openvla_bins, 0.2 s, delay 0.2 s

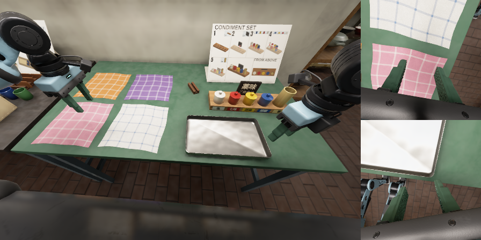R 298 42 354, 1 61 79, 95 -25 18, 48. L -344 -60 428, -1 62 78, -9 78 -62, 51. Base. Head 4 52. Camera 458, 0 -61 -79

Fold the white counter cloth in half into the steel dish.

97 120 136 128 114 112 112 135 129 135 128 128 128 117 128 128 128 128 128
